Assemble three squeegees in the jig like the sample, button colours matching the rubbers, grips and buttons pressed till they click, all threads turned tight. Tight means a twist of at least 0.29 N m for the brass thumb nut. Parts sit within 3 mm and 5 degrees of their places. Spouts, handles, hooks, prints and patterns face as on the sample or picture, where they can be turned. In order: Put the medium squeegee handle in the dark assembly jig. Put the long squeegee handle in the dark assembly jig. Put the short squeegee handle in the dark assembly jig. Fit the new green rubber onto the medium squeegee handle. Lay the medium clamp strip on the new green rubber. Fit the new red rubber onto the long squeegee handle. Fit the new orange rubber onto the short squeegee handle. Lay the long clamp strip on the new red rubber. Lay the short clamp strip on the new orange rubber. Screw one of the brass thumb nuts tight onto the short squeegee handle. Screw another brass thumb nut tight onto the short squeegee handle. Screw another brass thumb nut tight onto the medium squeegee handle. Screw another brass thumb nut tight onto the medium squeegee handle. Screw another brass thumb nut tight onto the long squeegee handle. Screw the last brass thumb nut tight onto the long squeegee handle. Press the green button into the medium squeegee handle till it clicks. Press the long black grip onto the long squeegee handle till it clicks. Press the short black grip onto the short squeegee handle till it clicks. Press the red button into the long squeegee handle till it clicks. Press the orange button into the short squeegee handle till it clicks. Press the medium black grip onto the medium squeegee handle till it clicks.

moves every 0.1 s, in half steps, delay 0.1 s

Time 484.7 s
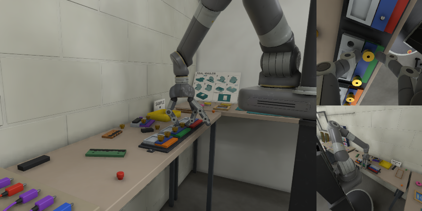C509 R531556487505600500600495494028t500472675i530611668m500523678r470610668e565426419

R502500499500388500500i500509494r500509494
R502498499500388500500i500511492r500511492
R500498500499388498500i500509493r500509493
R500500500499388498500i500505496m500501500r500505496
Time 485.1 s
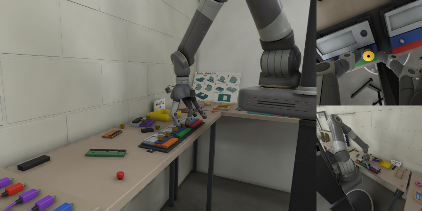C509 R531556487504600504568495573032t500471675i530620661m500526678r470620661e570415431

R500500500500388500500i500503497r500504496e519466554
R502500499500390500500
R502500499500390500500i500503498
R501498502498388501500i500504496
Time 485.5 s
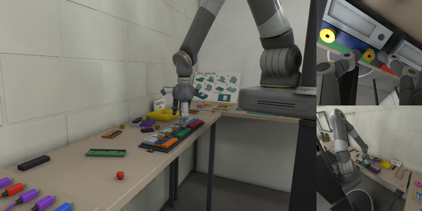C509 R531556487500600506488494599032t500471675i530622660m500527678r470624657e574408443

R501498502497388499500i500502498
R501500502499390498500i500501499
R500500500500390500500
R500500500498388501500e511490547
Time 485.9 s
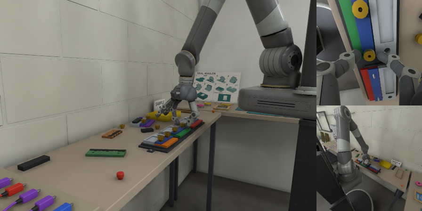C509 R531556487496600503417495555033t500471675i530625657m500527678r470624657e577403457

R501498502497390499500
R500500500499392498500
R500500500500394500500
R500500500500394500500
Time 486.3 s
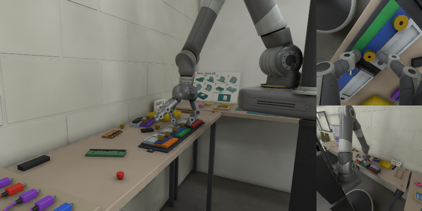C509 R531556487496600499403496474033t500471675i530625657m500527678r470624657e579401467

R500500500498392501500
R498500501497390499500
R501500502499390498500
R500500500500390500500
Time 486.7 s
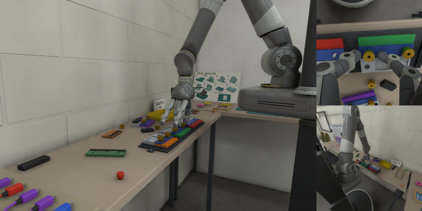C509 R531556487497600496446495416033t500471675i530625657m500527678r470624657e580401476

R500500500500388500500e498504524
R500500500500388500500
R500500500499388498500
R500500500499390498500
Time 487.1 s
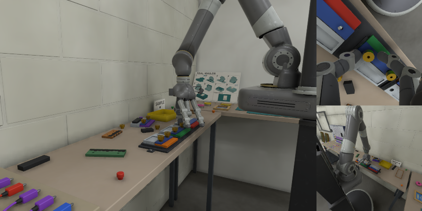C509 R531556487502600496529495404033t500471675i530625657m500527678r470625657e580402482

R500500500498410501500e499504514
R500500500498434501500
R500500500500462500500
hold
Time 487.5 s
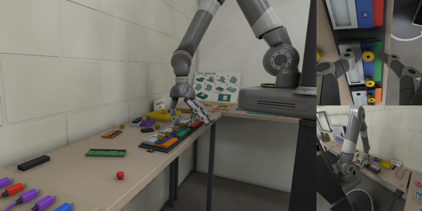C509 R531556487505600497586494448033t500471675i530625657m500527678r470625657e580403486

hold
R502498499500504500500t500502500m500498500
R500498500500506500500t500504500m500495500
R500500500500510500500
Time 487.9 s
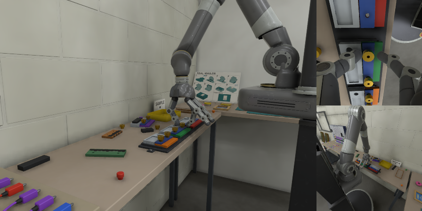C509 R531556487505600497586495450032t500471675i530625657m500527678r470624657e580403486

R500500500500520500500t500504500m500495500
R500500500500538500500t500504500m500495500
R500500500500558500500t500504500
R502500499500582500500t500501500m500498499
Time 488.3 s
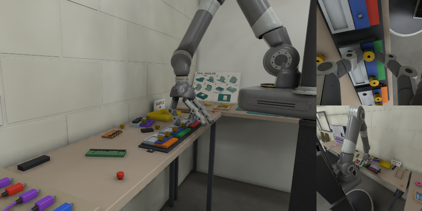C509 R531556487504600496572495431021t500476676i530625657m500520678r470624657e580403486

R502500499500602500500t500501499i500495504m500496498r500495504
R503500501502610499500i500493506r500494505
R501500502502610499500t500503499i500492506m500496499r500493505
R500498500500610500500i500493506r500494505e502496467
